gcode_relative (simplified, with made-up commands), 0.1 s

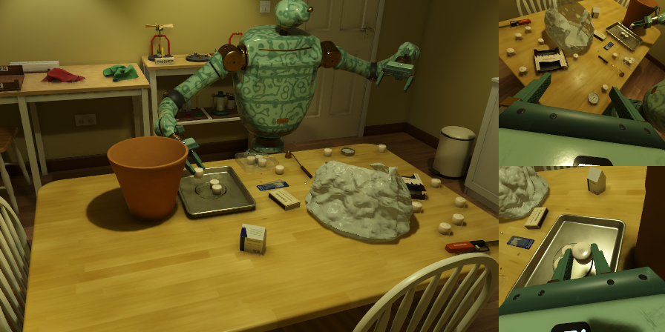R 529 -509 101, 75 37 -54, 45 -89 0, 34. L 408 381 320, 46 -67 -58, -82 -58 1, 110. Base. Camera 1926 -863 810, -84 33 -43, 35 94 4

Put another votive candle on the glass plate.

T1 G91 G1 X6.1 Y6.6 Z-10.0 A0.2 B0.3 C0.8 S24.6
